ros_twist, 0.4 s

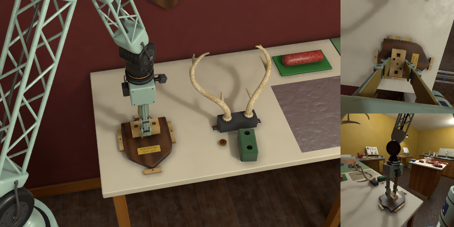R 534 261 73, 0 0 -100, -25 -97 0, 47. Camera 188 -734 1312, 27 60 -75, 90 -43 -2

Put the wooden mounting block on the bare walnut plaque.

twist: {linear: {x: 0.000, y: 0.000, z: -0.026}, angular: {x: 0.00, y: 0.00, z: 0.00}}
gripper: {position: 0.038}
